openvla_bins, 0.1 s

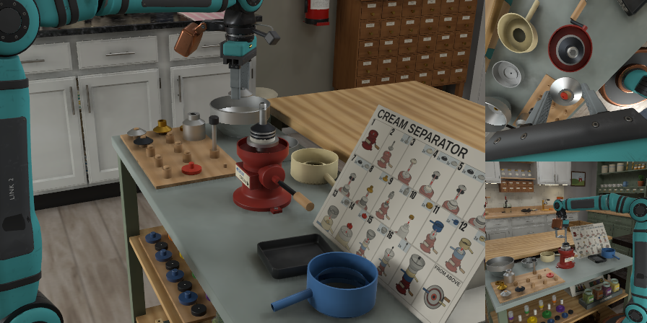R -6 -169 1422, 0 92 38, -31 36 -88, 57. Base. Camera 646, 0 -93 -38

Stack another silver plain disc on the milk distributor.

137 130 121 128 128 128 109 128 128 128
